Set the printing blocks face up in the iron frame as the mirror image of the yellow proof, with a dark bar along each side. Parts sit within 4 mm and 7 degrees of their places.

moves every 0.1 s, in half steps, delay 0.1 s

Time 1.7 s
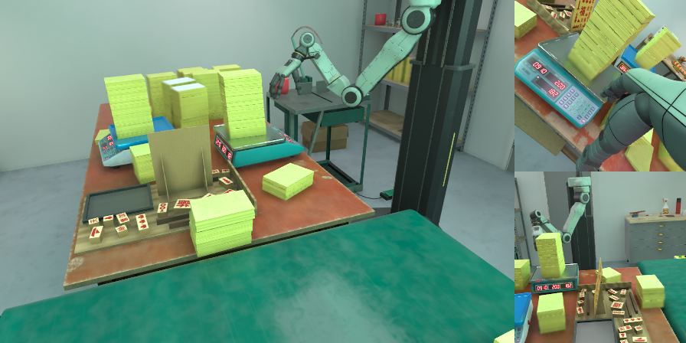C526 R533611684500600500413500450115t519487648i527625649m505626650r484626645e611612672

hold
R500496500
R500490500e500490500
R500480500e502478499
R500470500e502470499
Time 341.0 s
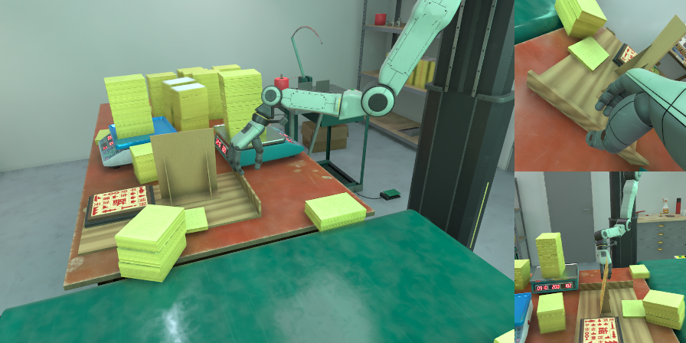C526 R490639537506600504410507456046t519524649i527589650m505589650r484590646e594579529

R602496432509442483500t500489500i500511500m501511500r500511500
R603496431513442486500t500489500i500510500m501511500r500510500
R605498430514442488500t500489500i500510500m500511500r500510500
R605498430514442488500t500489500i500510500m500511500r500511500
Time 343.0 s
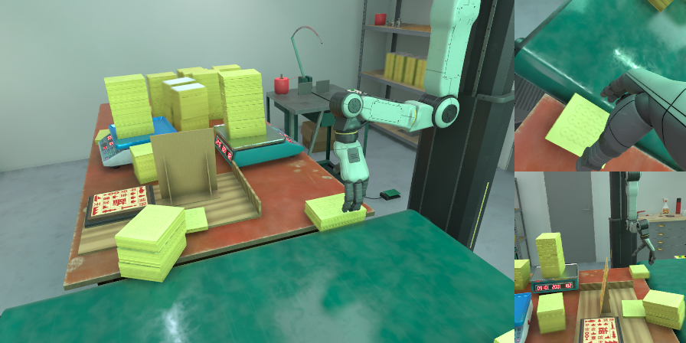C526 R563636491487588545526547415115t519487647i527626649m505626649r484626646e636586521

R502528495500504500500
R503548494500506500500
R503566496
R499564503
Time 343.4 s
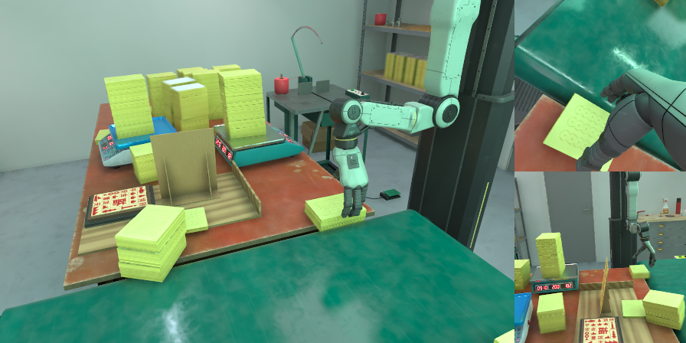C526 R563642490488588545524547415115t519487647i527626649m505626649r484626646e637586521

R496538514
R493514525
R491502533498494501500
R487500542501488502500
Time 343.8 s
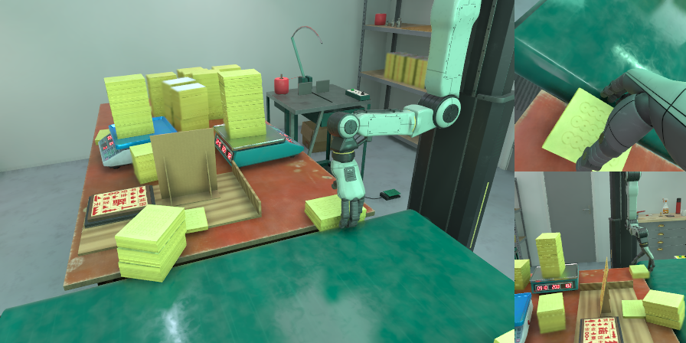C526 R562651493488588545524547415115t519487647i527626649m505626649r484626646e638586521

R482504554501484502500
R477506561500482500500
R472506564500482500500m500499501
R469504563503482501500
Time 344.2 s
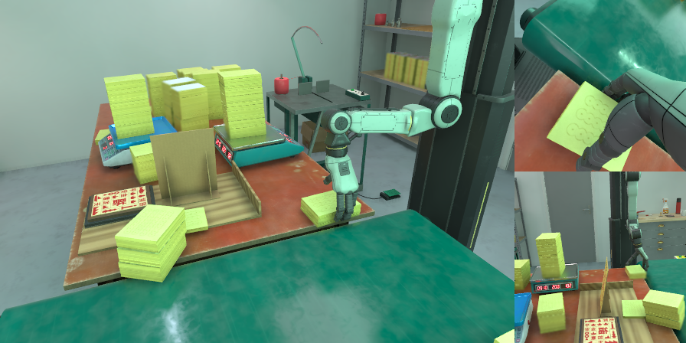C526 R558652504482589542533546418115t519487647i527626649m505627649r484626646e637586520

R466502562503484501500
R465500561503486501500
R463500560503488501500m500498500
R462500558502488499500
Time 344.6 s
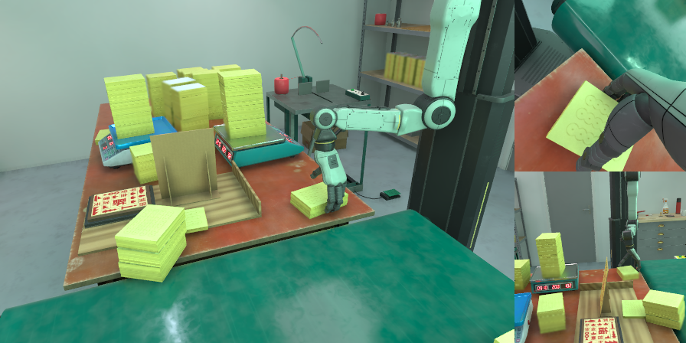C526 R551652518477589540543546423115t519487647i527626649m505626650r484626646e632586519

R462500558502488499500
R459500557503490501500
R458500556501492502500
R455498555501492502500
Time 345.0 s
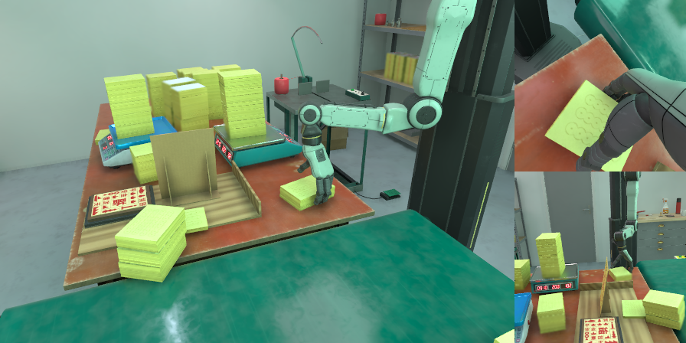C526 R542652531474589538550546427115t519487647i527626649m505626650r484626646e623586520

R455498555502492499500
R459500550502494499500
R465500540501496502500
R476500527
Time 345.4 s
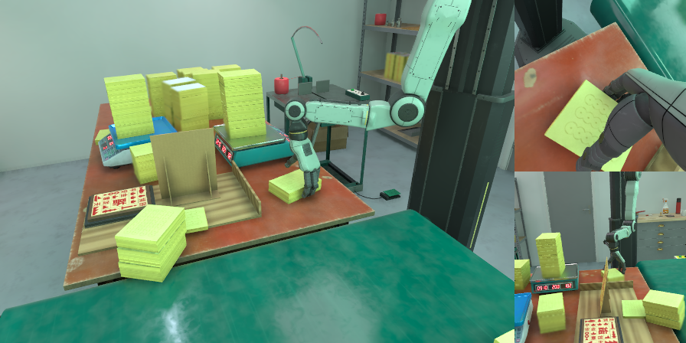C526 R532652543472589536555546430115t519487647i527626649m505625650r484626646e612584523

R489500513
R500496500m499500500
R507490492
R509480488m500501500
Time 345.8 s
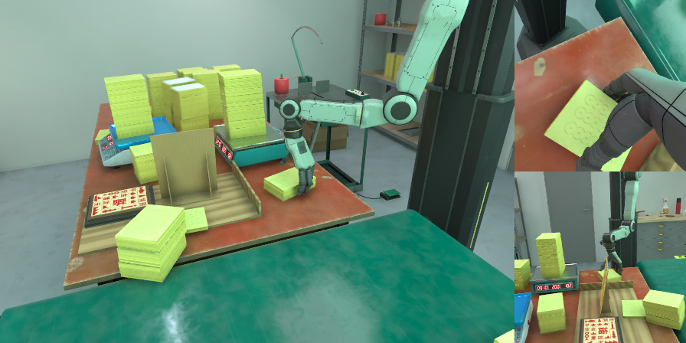C526 R529652546471588536555547431115t519487647i527626649m505625650r484626646e608584524

R508464493
R503450498
R500442500
R498448501
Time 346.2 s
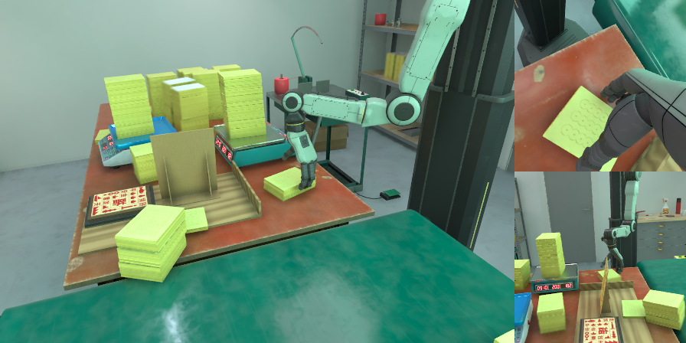C526 R530644545470588536555547431115t519487647i527626649m505626650r484626646e610584523

R500472500
R500492500
R500500500
hold
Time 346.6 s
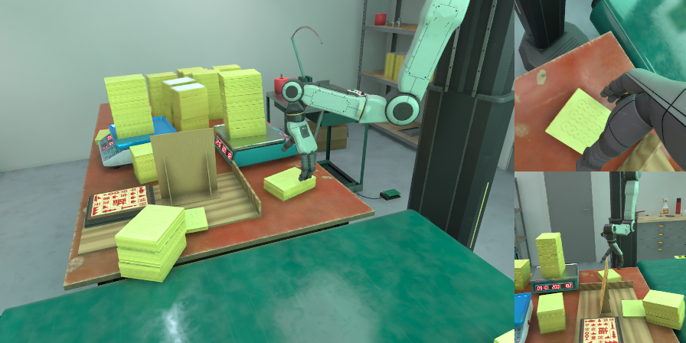C526 R530637545470588536555547431115t519487647i527626649m505626650r484626646e609584524

R503488501502494503500
R508460502503482517500
R513438502504474528500
R515432503506474531500
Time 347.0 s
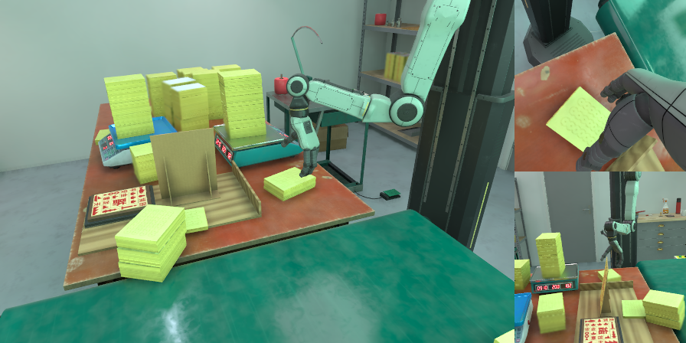C526 R531631545460585534557552436115t519487647i527626649m505626650r484626646e613585523

R514438504504476528500
R506456503505480520500
R501472502502486512500
R500486500501494506500
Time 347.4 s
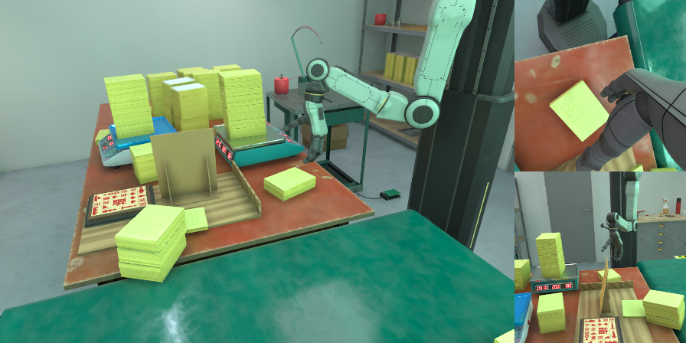C526 R533619545440575528556565448115t519487647i527626649m505626650r484626646e624586521

hold
hold
hold
Rt501497499i500504498m500501499
Rt499488495i500515493m500509495r500505497
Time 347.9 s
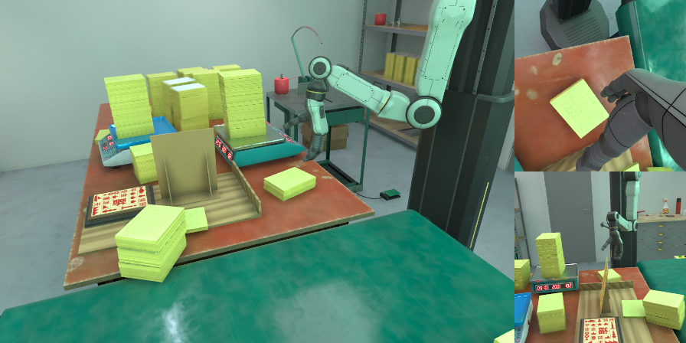C526 R533618545438574528555566449115t519487647i527626649m505626650r484626646e625586520

Rt499479488i500522486m500514490r500515491
Rt500475482i500523481m500522484r500525483
Rt499482484i500515486m500521483r500524481
Rt501491490i500509490r500514487
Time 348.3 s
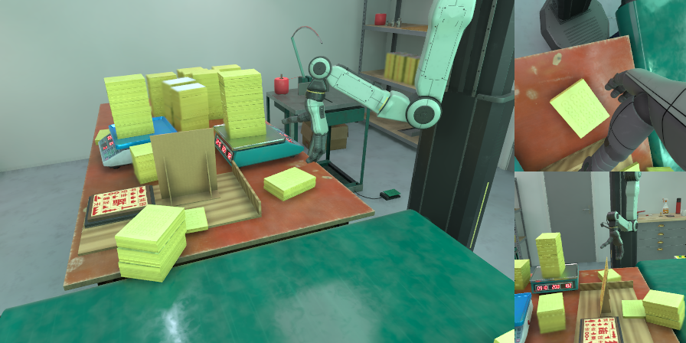C526 R532618545438574528555566449115t519465636i527647636m505641639r483641636e625586520

Rm500507494r500506493
hold
R496500497500502500500t500501500i500499501m501500500r501500500
R470492483498520497500i500499501m500499500r500499501
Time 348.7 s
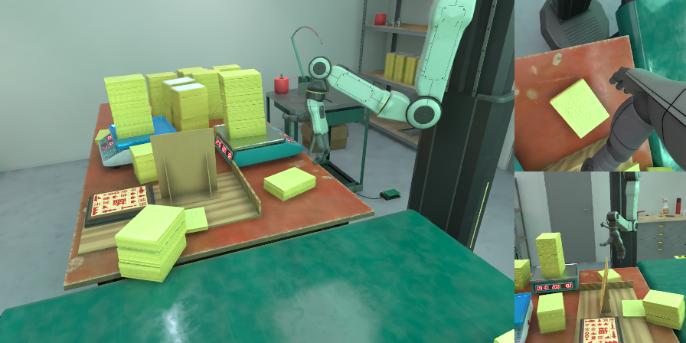C526 R532618545438574528555566449115t520456626i527655626m505656627r483656623e625586520

R438482464495540491500
R418478452492552491500
R411478451490556490500
R410476450487558489500
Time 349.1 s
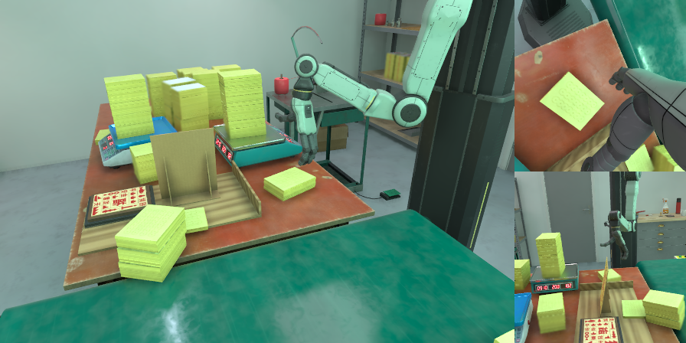C526 R522615539451577540543562434115t519458627i527655627m505655628r483655624e611584522

R409474448485562490500
R404472448483564491500
R400472448481564495500
R400472448479564496500
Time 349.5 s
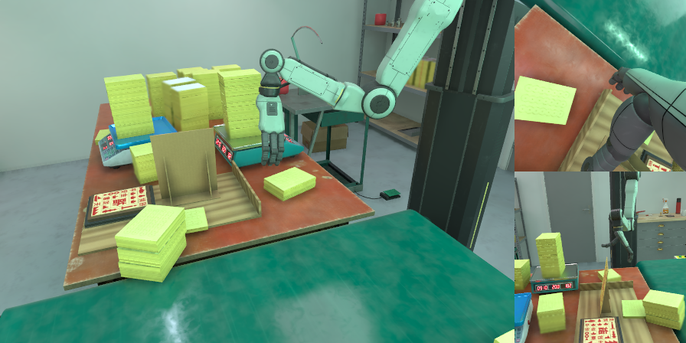C526 R502610528480585549510552415115t519458627i527655627m505655628r483655624e585576521

R401472450477564499500
R401472450476566502500
R404472451475564505500
R405472453475564509500
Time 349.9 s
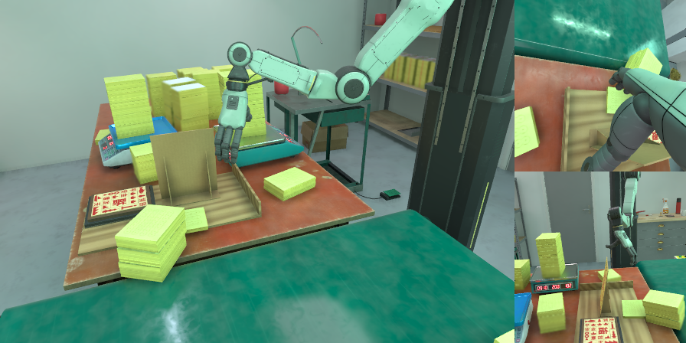C526 R481604516505592539467538414115t519458627i527655627m505655628r483655624e566563520

R405474453476564514500
R405474453477564515500
R407474453479564519500
R413474455479560521500
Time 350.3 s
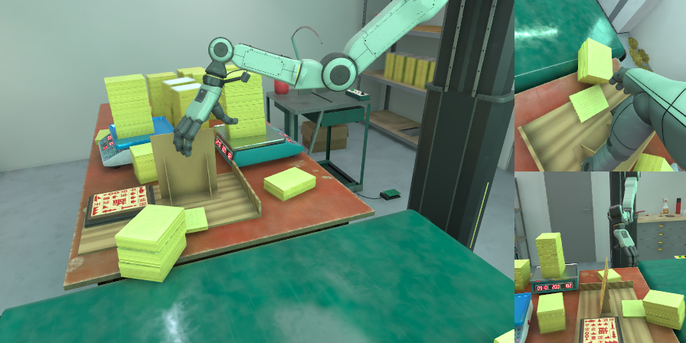C526 R460599504513598517426521436115t519458627i527655627m505655628r483655624e556553518

R427480460484552520500
R442484471490540519500
R463490479493526516500
R478494489496514509500
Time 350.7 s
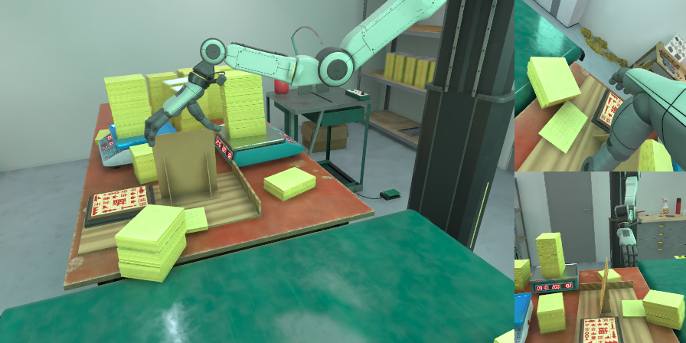C526 R443594495504600502405505468115t519458627i527655627m505655628r483655624e553549513

R491500496498506505500
hold
hold
hold
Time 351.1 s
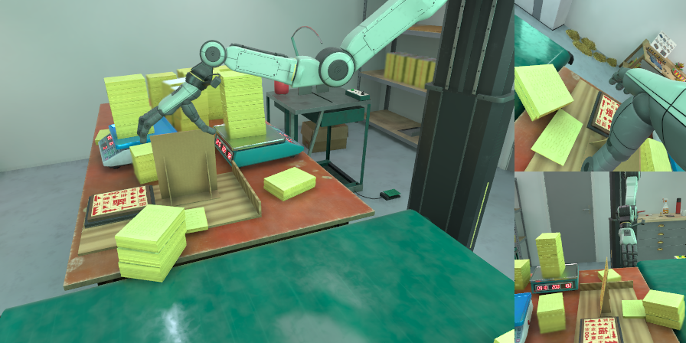C526 R440593493500600500403500475115t519458627i527654627m505655628r483655624e553550512

hold
R501508502e500508500
R501518502e498518501
R500530500e498530501
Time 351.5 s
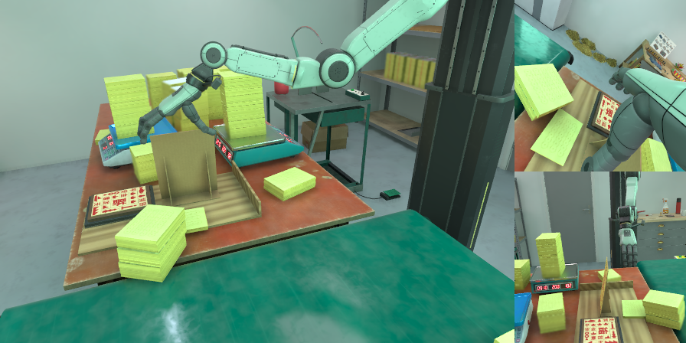C526 R440595493500600500403500475115t519458627i527654627m505655628r483655624e553550512

R500538500e498538501
R500546500e500540500
R500548500e500538500
R500540500e500536500
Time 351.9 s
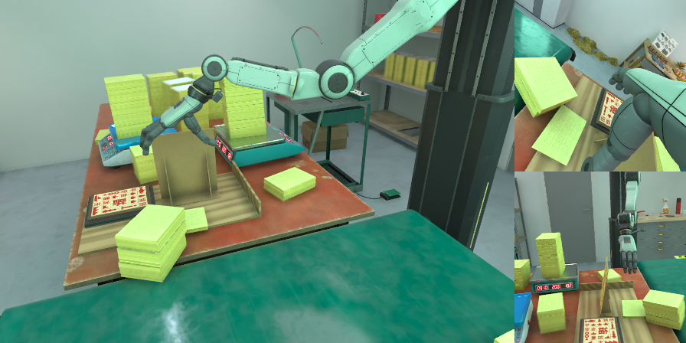C526 R440604493500600500403500475115t519458627i527654627m505655628r483655624e553558512

R500536500e500536500
R500534500e500536500
R502534499e500536500
R502532499e500536500
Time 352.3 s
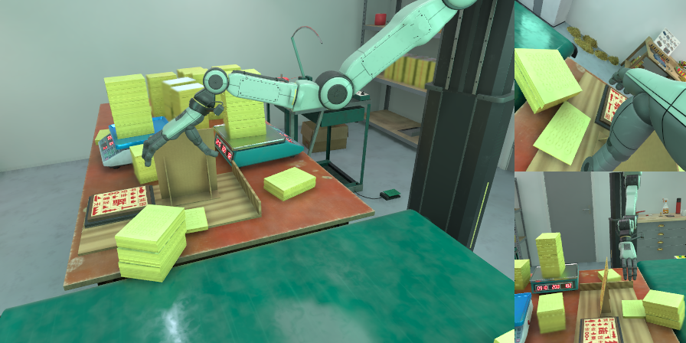C526 R440612493500600500403499475115t519458627i527654627m505655628r483655624e553566512

R500534500e497536499
R500538500e497538499
R500538500e498538501
R500538500e500538500
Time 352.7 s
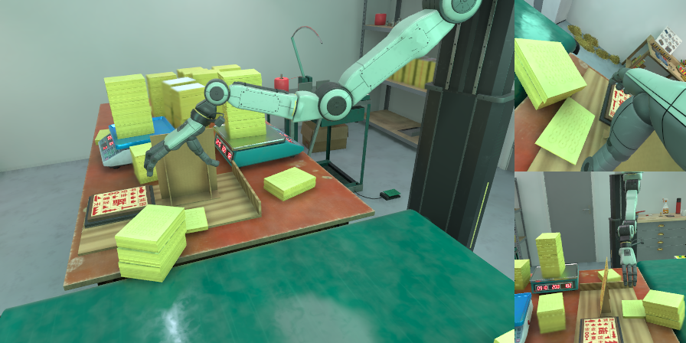C526 R440621493500600500403500475115t519458627i527654627m505655628r483655624e553574512

R500536500e500538500
R500536500e500538500
R500538500e500538500
R500538500e500538500
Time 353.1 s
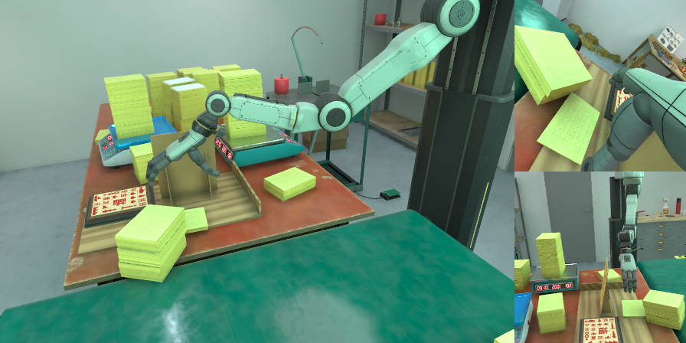C526 R440629493499600500403499475115t519458627i527654627m505655628r483655624e553583512

R500538500e500538500
R500538500e500538500
R502536499e500538500
R502534499e500538500
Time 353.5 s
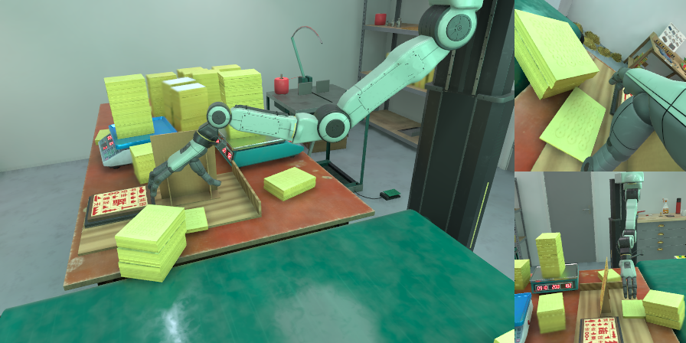C526 R440638493500600500403499475115t519458627i527654627m505655628r483655624e553591512

R500528500e497536499
R500520500e497530499
R500508500e497514499
R500502500
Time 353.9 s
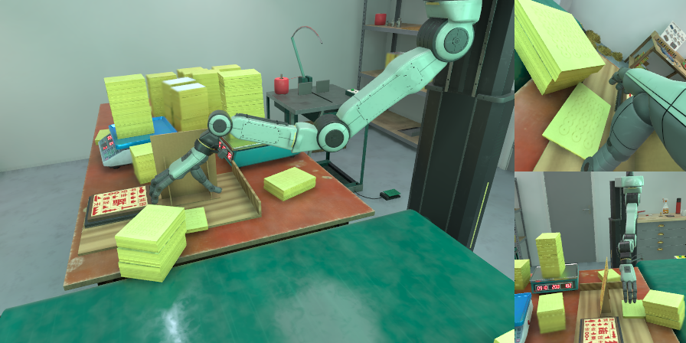C526 R440643493500600500403500475115t519458627i527654627m505655628r483655624e553599512

hold
hold
hold
R490518494
R480536488
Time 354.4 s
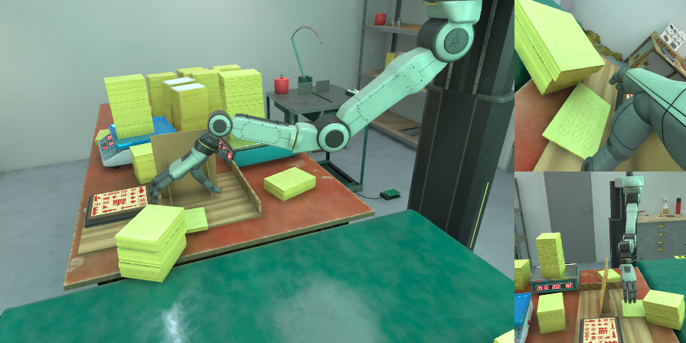C526 R440643493499600500403499475115t519458627i527654627m505655628r483655624e553600512

R476546486
R476550486500500500500
R479550487
R487544493
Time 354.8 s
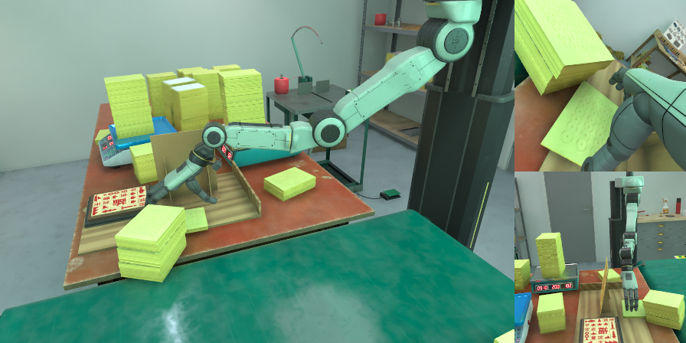C526 R435653490501600500403501475115t519458627i527654627m505655628r483655624e549594511

R495538498
R497530499
R499518498500500500500
hold
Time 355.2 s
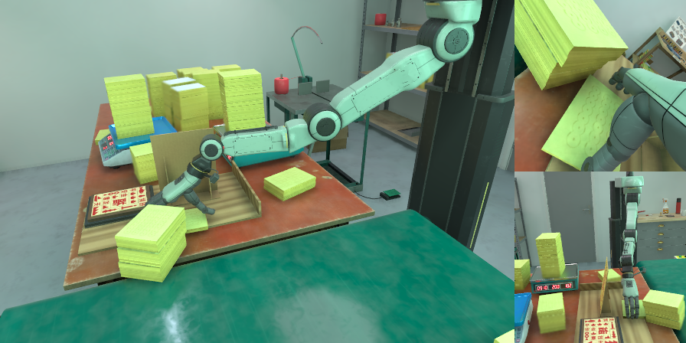C526 R433661489500600500403500475115t519458627i527654627m505655628r483655624e546589510

Rt500502502i500498502m500498502r500498502
Rt500505505i500494505m500495505r500494505
Rt500509509i500491508m500492508r500491508
Rt500511509i500490509m500490509r500490509
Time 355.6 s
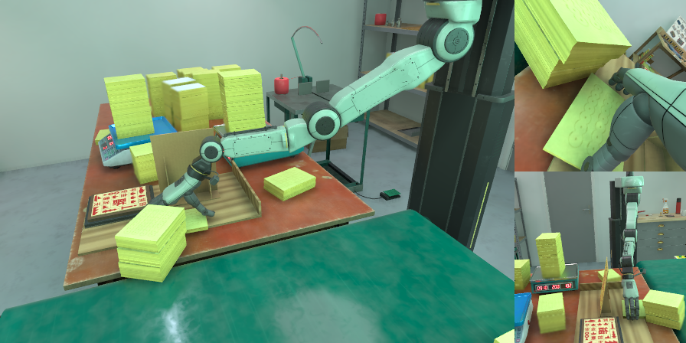C526 R434662489501600500403501475115t519460629i527652629m505652630r483653626e545588510

Rt500511508i500489509m500489509r500490509
Rt501501501i500496503m500488508r500489508
Rt500496496i500502498m500487509r500489508
Rt500498498i500497502m500498500r500499500
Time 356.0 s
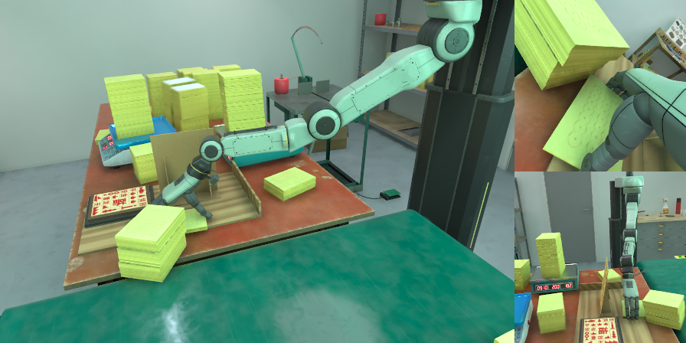C526 R433661489500600500403500475115t520467636i527643638m505643640r483640637e545588510

Rt500502501i500495503m500498499r500499500
Rt500506504i500492504m500497498r500499500
Rt500505503i500496502m500496501r500499500
hold
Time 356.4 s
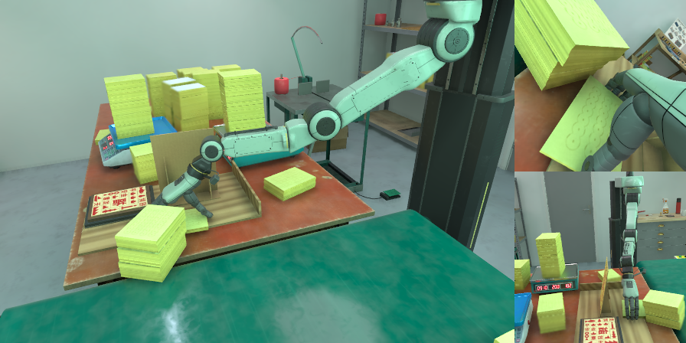C526 R433661489499600500403499475115t520465634i527640639m505642640r483637639e546589510

hold
R510504506t500503502
R518498511
R527490515
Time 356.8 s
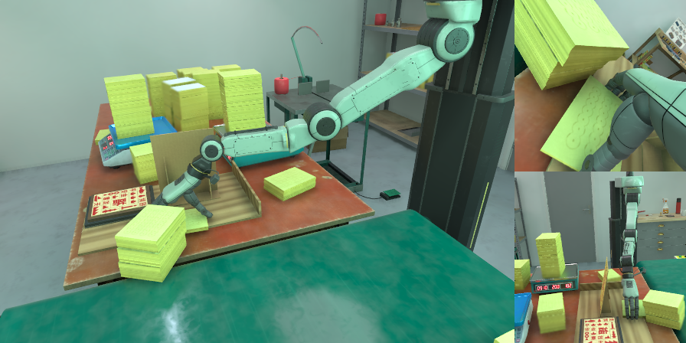C526 R434661489500600500403500475115t520466635i527640640m505642640r483637639e546590510

R536482519i500497501r500501500
R544476521t500502501
R551474522t500503501i500498501m500499500
R554472523t500504502i500497502m500497501r500499500
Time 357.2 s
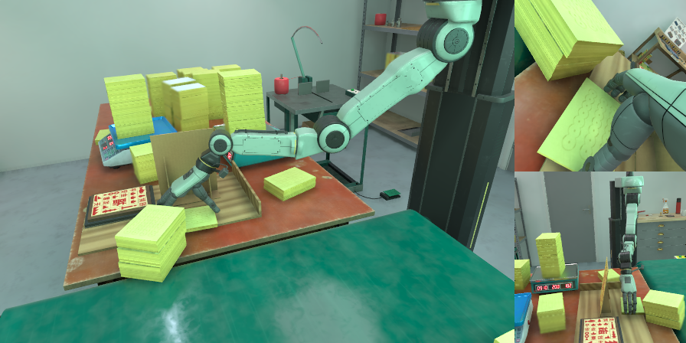C526 R441658493500600500403500475115t520469637i527637641m505639641r483637639e555602513

R558468522t500501501i500503500m500500501r500499501
R563462522t500503502i500500501m500497503r500496503
R543474515t500505503i500497503m500497503
R515490506t500505503i500494504m500495503r500495503
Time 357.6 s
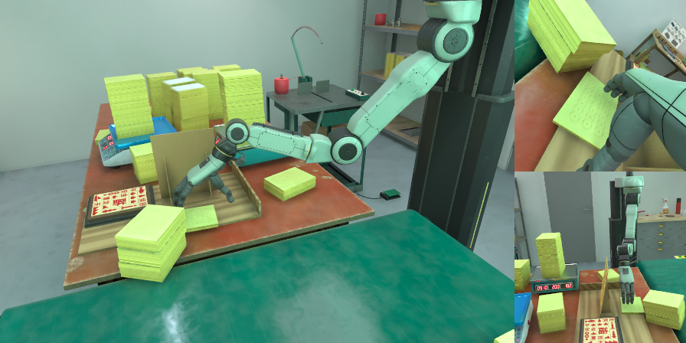C526 R454650498500600500403500475115t520473639i527638642m505638642r483636640e566613515

R500500500t500504502i500494503m500495503
R499502498500500500500t500503502i500496502
R503500501m500498502
R529488511500498500500t500503502
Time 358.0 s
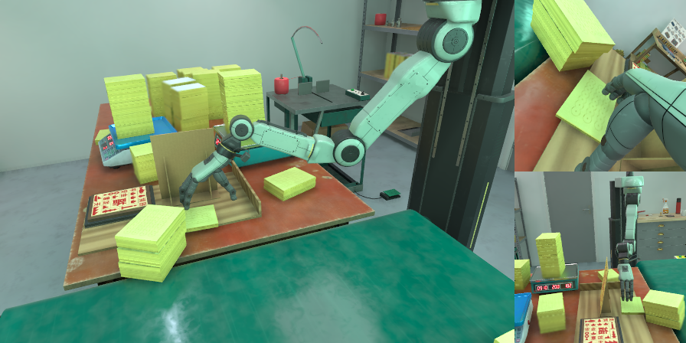C526 R456649499500600500403500475115t519479642i527631646m505632646r483631643e567614516

R565476526500496500500t500502501i500498501m500499501
R586470534500496500500t501500500i501500500
R590470539501494497500t500501500
R589482540501492497500t500501501i500501500
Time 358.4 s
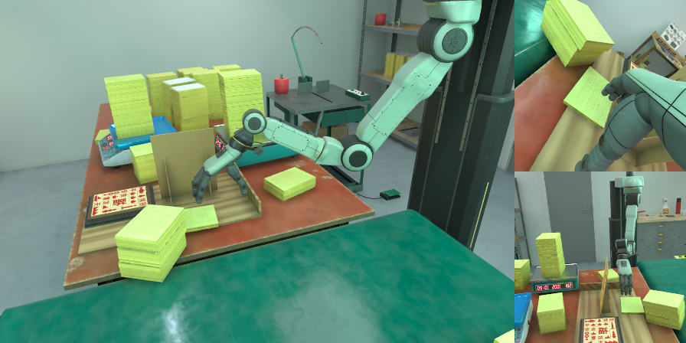C526 R468645504499600500404499473115t520481644i527629647m505630648r483631643e576620518

R587494541501490497500
R587498541501490497500
R585498542499490498500m500501499
R584500547499488498500
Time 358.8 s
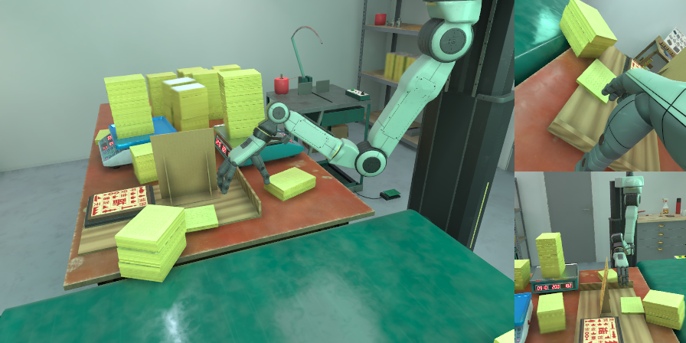C526 R487642512499600500406499466115t519482645i527630647m505630648r483631643e590627522

R579504554501486497500
R569508562501484497500
R564512569500482496500
R563512572500480496500
